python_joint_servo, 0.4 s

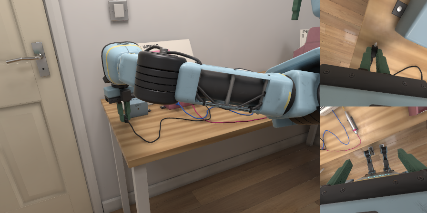R joints 170 12 -80 75 -52 115 -105, 430 -38 1129, 0 0 -100, 0 -100 0, 110. L joints 9 104 24 76 103 -88 11, 464 647 818, 0 0 -100, 33 -94 0, 13. Torso joints 227. Base. Camera -227 654 1132, 91 -18 -38, -22 -97 -5
right.servo_j([2.960, 0.214, -1.398, 1.308, -0.902, 2.010, -1.827])
right.gripper.move(0.110)
left.servo_j([0.160, 1.815, 0.414, 1.320, 1.802, -1.527, 0.189])
left.gripper.move(0.013)
torso.move(0.227)
base.move(0.000, 0.000, 0.000)

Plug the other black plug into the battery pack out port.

left.servo_j([0.102, 1.911, 0.455, 1.438, 1.870, -1.489, 0.219])
left.gripper.move(0.000)
